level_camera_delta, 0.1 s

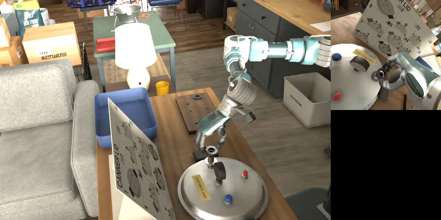R 110 703 782, 0 100 0, -98 0 -21, 32, tips 15 20 124, 24 69 125, 6 66 125, -10 42 56, -22 42 51. Base. Camera 829, -3 57 82, 100 6 0

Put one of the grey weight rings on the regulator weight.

R499506500500500500486t501514497i499492498m500494498r500500500l500500500 B500500500
